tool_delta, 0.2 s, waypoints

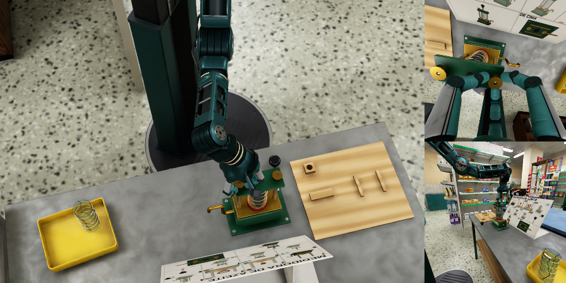R 17 1443 665, 0 100 -1, -99 0 11, 25, tips 0 -21 152, 18 10 152, -18 10 152. Base. Camera 1668, -3 88 48, 100 4 0

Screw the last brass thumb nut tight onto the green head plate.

R500500500499499506481t500512495i484491492m516491491 B500500500
